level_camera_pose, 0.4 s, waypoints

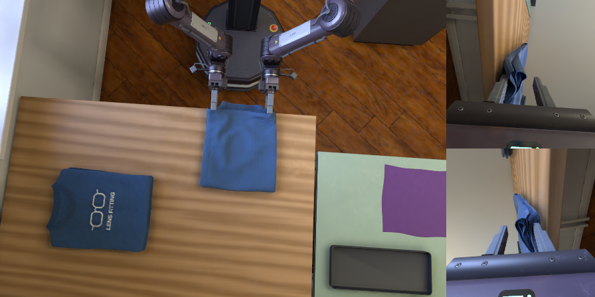R -25 1233 333, -6 14 -99, 1 99 14, 45. L 183 1234 320, -6 14 -99, 0 -99 -14, 44. Base. Camera 2074, 1 99 14, 100 -1 0
R494808333494514401501599514045 L546808330494514401500401486044 B500500500

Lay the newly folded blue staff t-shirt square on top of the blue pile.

R494808333494514401501599514005 L546809330494514401500401486004
